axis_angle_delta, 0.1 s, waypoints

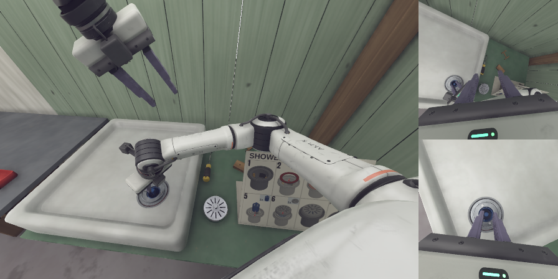R 490 48 136, 33 18 -93, 49 -87 0, 26. L 526 -68 460, 22 -43 -87, -12 -90 42, 58. Base. Head -25 42. Camera 146 -35 622, 68 -31 -67, -42 -91 0

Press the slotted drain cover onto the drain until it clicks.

right position: -0.6 -1.3 1.8; rotation: 0.93 -0.08 0.36 0.4
left position: 0.0 0.0 0.0; rotation: -0.26 0.75 0.61 0.8
base: 0.0 0.0 0.0
head: 0.2 -0.1
